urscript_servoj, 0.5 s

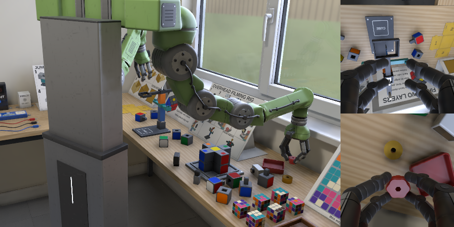R joints 29 31 28 42 136 126 22, 569 -471 86, 1 0 -100, 10 100 0, 19, tips 19 -16 148, 18 19 147, -18 20 148, -18 -17 147. L joints 15 -3 89 46 121 146 -12, 565 326 310, 33 9 -94, 42 87 24, 26, tips 19 21 146, 18 -21 146, -18 -21 147, -18 21 146. Torso joints 667. Base. Camera -777 -801 680, 78 55 -31, 59 -81 3
servoj([0.5101, 0.5420, 0.4910, 0.7393, 2.3680, 2.1969, 0.3851]) # right
rq_move(216) # right
set_thumb([0.019, -0.016, 0.148]) # right
set_index([0.018, 0.019, 0.147]) # right
set_middle([-0.018, 0.020, 0.148]) # right
set_ring([-0.018, -0.017, 0.147]) # right
servoj([0.2592, -0.0458, 1.5489, 0.8035, 2.1077, 2.5561, -0.2008]) # left
rq_move(202) # left
set_thumb([0.019, 0.021, 0.146]) # left
set_index([0.018, -0.021, 0.146]) # left
set_middle([-0.018, -0.021, 0.147]) # left
set_ring([-0.018, 0.021, 0.146]) # left
set_torso([0.667])
set_base([0.000, 0.000, 0.0000])

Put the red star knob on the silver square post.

servoj([0.3464, 0.2768, 0.9090, 0.7299, 2.1739, 2.4762, -0.4064]) # right
set_thumb([0.019, -0.016, 0.147]) # right
set_middle([-0.018, 0.019, 0.147]) # right
set_ring([-0.018, -0.017, 0.148]) # right
servoj([0.2595, -0.0452, 1.5472, 0.8047, 2.1094, 2.5549, -0.1999]) # left
set_index([0.018, -0.021, 0.147]) # left
set_base([0.000, 0.000, -0.0003])
